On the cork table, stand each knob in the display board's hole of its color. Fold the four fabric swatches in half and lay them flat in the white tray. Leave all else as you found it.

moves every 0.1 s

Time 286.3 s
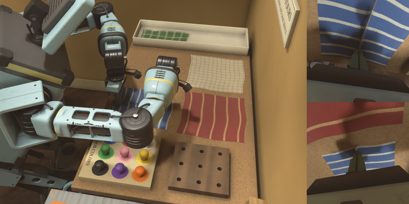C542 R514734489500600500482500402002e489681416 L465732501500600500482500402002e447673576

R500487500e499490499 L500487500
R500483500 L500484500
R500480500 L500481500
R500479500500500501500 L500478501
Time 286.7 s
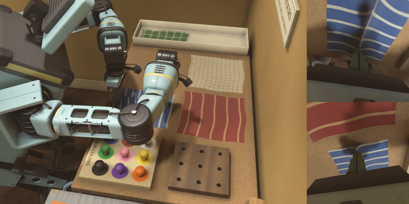C542 R514727489500600500482500402002e489677416 L465725501500600500482500402002e446670576

R500478500e500495502 L500477501e497485500
R500477501e499489503 L500478501e496485501
R502478502e499484505 L501478502
R503477504 L503478503
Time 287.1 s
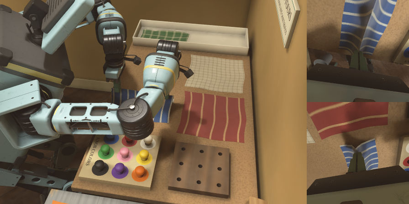C542 R514717490499600501482501402002e488671418 L465715502500600500482500402002e445664576

R503479505 L504479504
R504479506 L504479505
R504482506 L504481505
R504484506 L503485505
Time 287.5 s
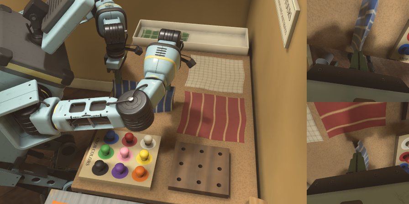C542 R516708492499600501482500402002e488667422 L467706504500600500482500402002e444660577

R503488505 L503488504
R502490504 L503490504
R502493503 L502493502
R501496502 L501495501
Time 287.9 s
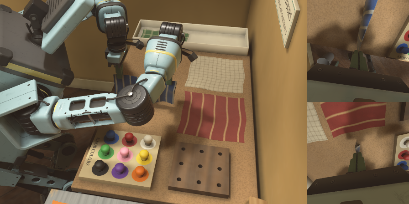C542 R517703494499600500482500402002e488665425 L468702506500600500482500402002e443658577

R501498501
hold
hold
hold
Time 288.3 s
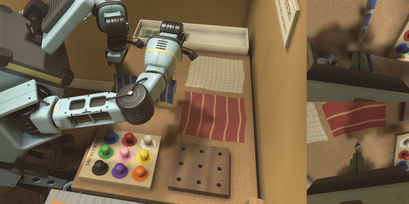C542 R517702494499600500482500402002e488665425 L468701506500600500482500402002e443658577

hold
hold
hold
hold
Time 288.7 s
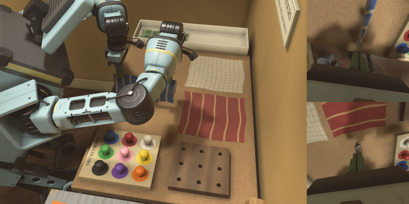C542 R517702494499600501482500402002e488665425 L468701506500600500482500402002e443658577

hold
hold
B500501500
B502503500
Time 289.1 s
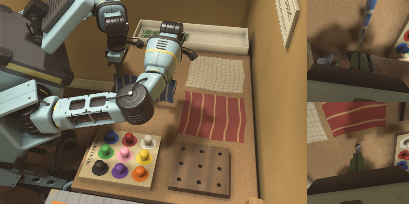C542 R517702494499600501482500402002e488665425 L468701506500600500482500402002e443658577

B504506500
B505510500
B507513500
B509516500
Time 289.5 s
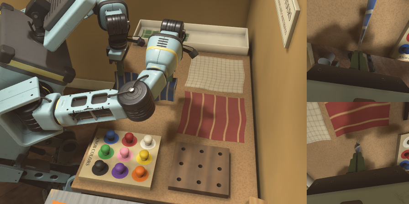C542 R518702499499600501482500402002e489665430 L469701510500600500482500402002e444658582

B511519500
B512522500
B514524500
B515527500
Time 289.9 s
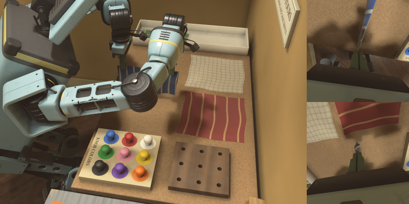C542 R520702509499600501482500402002e491665441 L471701521500600500482500402002e446658592

B516529500
B518531500
B519533501
B519535501
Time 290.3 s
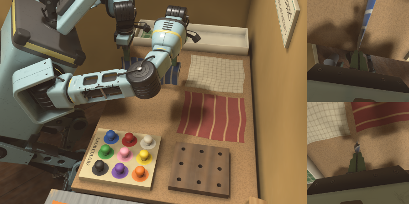C542 R523702525499600501482500402002e494665456 L474701536500600500482500402002e449658608

B520537500
B521537500
B521537500
B521538500
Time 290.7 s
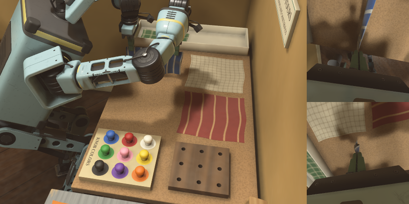C542 R527703544499600500482500402002e498665475 L478701555500600500482500402002e452658626

B522538500
B522538500
B521538500
B520537500
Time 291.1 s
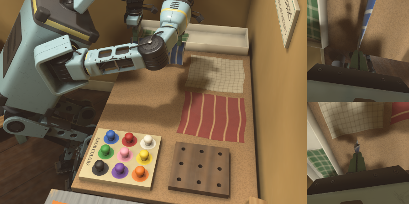C542 R531703563499600500482500402002e501665494 L482701574500600500482500402002e456658646

B520535500
B519534500
B518533500
B518531500
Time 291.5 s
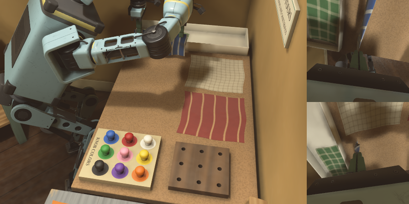C542 R534703580499600500482500402002e505665511 L485701592500600500482500402002e459658663

B517529501
B515527501
L500500500 B513524500
B512521500
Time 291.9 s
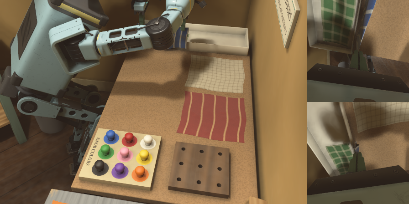C542 R536703594499600500482500402002e507665525 L487701606500600500482500402002e461658677

B510518500
B508516500
B507512500
B505509500
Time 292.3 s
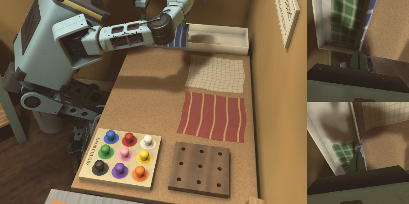C542 R538702602499600500482500402002e509665533 L489701614500600500482500402002e463658685

B503506500
hold
hold
hold
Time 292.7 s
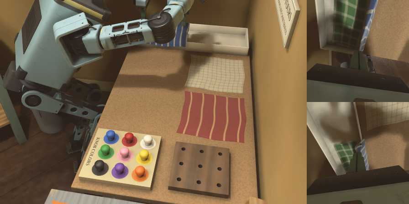C542 R538702604499600500482500402002e509665535 L489701615500600500482500402002e463658686

hold
hold
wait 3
R500501501 L500501501
R500502502 L500502502
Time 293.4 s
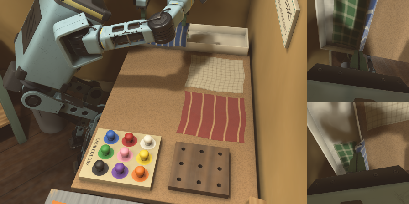C542 R538703604499600501482500402002e509665535 L489701615500600500482500402002e463658686

R500504504499500500500 L500504504499500500500
R500506506 L500506506
R501508508499500500500 L500508508499500500500
R501509509498500500500 L501509509499500500500
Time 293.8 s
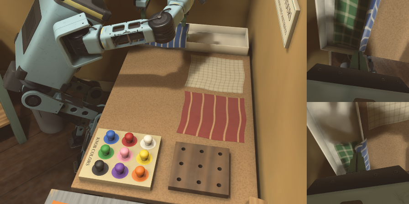C542 R538705606499600499482499402002e509666537 L489704618500600499482499402002e463660689

R501510511498500500500 L501510510498500500500
R501511512498500500500 L501512510498500501500
R501512511 L501512511
R501512510499500500500 L501512510499500500500
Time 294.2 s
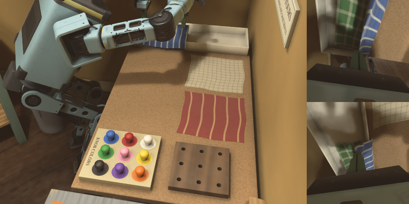C542 R538710611499600496482496402002e510668543 L489709622499600496482496402002e462664695

R501513510498500500500 L501512510498500500500
R501513511497500500500 L501512510497500500500
R501513510 L502513509497500501500
R501513509498500500500 L502513509498500501500
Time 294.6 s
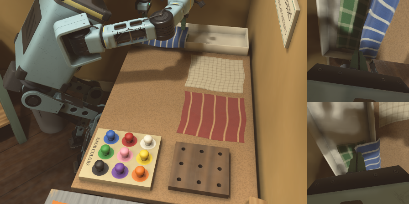C542 R539716616499600493482493402002e510670549 L490714627499600493482492402002e460669700

R502513509497500501500 L502513508498500500500
R502513510 L502513509497500500500
R502513510498500500500 L502513509497500500500
R502512510497500500500 L502512509497500501500
